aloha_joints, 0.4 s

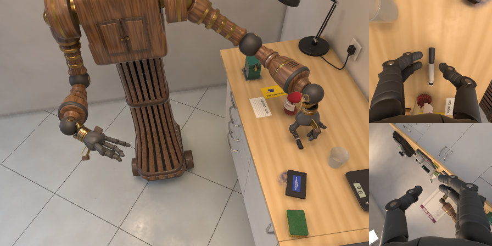R joints -5 7 111 69 -59 160, 541 -87 177, 57 78 -25, -64 23 -74, 34, tips 0 -26 145, 23 24 146, 0 25 147, -23 101 131. L joints 21 51 58 48 -83 62, 503 687 74, 10 4 -99, -6 -100 -4, 35, tips 0 27 145, 23 -25 146, 0 -25 146, -23 -97 134. Torso joints 917. Camera 1206 167 1165, -62 2 -79, 12 99 -7
[0.361, 0.896, 1.012, 0.830, -1.451, 1.081, 0.27, 0.000, 0.027, 0.145, 0.023, -0.025, 0.146, 0.000, -0.025, 0.146, -0.023, -0.097, 0.134, -0.083, 0.125, 1.935, 1.205, -1.034, 2.784, 0.27, 0.000, -0.026, 0.145, 0.023, 0.024, 0.146, 0.000, 0.025, 0.147, -0.023, 0.101, 0.131, 0.917]

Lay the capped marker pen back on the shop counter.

[0.340, 0.912, 1.045, 0.853, -1.462, 1.099, 0.27, 0.000, 0.027, 0.145, 0.023, -0.024, 0.146, 0.000, -0.025, 0.146, -0.023, -0.101, 0.131, -0.083, 0.125, 1.936, 1.205, -1.034, 2.785, 0.27, 0.000, -0.026, 0.145, 0.023, 0.025, 0.147, 0.000, 0.026, 0.147, -0.023, 0.103, 0.129, 0.917]
